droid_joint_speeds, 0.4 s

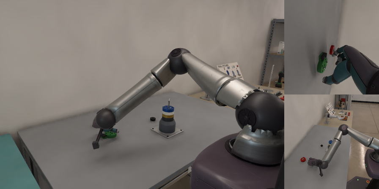R joints 14 76 51 89 43 -74 -122, 669 54 40, 25 -75 -61, 95 32 0, 52, tips 15 1 124, 15 92 125, 6 43 74, -10 40 66, -21 39 59. Torso joints 705. Base. Camera -103 546 500, 71 -64 -30, -67 -75 3

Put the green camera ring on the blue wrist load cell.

[0.02, 0.07, -0.06, -0.03, -0.07, 0.05, 0.06, 0.46, 0.000, 0.000, 0.000, 0.000, 0.000, 0.000, 0.000, 0.000, 0.000, 0.000, 0.000, 0.000, 0.000, 0.000, 0.000, 0.000, 0.000, 0.000, 0.000]
